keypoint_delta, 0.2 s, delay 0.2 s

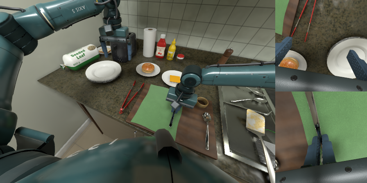R 183 418 262, 0 100 -2, -90 1 43, 7. L -96 233 453, 0 100 0, -98 0 22, 110. Base. Camera 490, 0 73 68, 100 0 0

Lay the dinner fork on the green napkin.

R437511539492499505505499500 L500500500
